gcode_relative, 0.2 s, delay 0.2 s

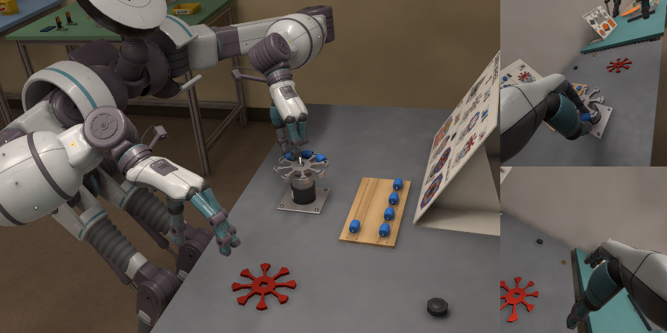R 641 -417 201, 31 -12 -94, 94 -14 32, 119, tips 21 -14 152, 30 130 154, 6 130 155. L 568 48 114, 3 -15 -99, -85 52 -10, 13, tips 22 -35 153, 23 -81 155, 9 -56 84. Camera 1196 -1034 815, -49 71 -50, 85 50 -13

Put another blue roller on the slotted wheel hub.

T2 G91 G1 X13.5 Y2.0 Z17.6 A-0.3 B-0.5 C0.0 S15.8
T2 M100 (thumb) 0.0 2.9 0.0
T2 M100 (index) -1.0 -3.0 0.0
T2 M100 (middle) 0.0 0.9 5.5
